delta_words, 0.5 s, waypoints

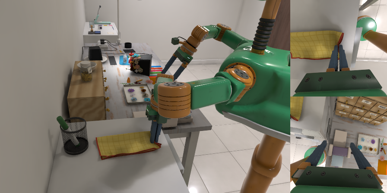R 118 385 883, -51 86 -4, -27 -12 96, 80. L 58 509 599, -7 100 -2, 96 7 28, 3. Camera 523, 2 49 87, 100 -5 0

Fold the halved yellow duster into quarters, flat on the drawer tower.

R left 2 near 1 tipaway 0 L up 48 near 1 tipaway 1 tipright 3 close 1
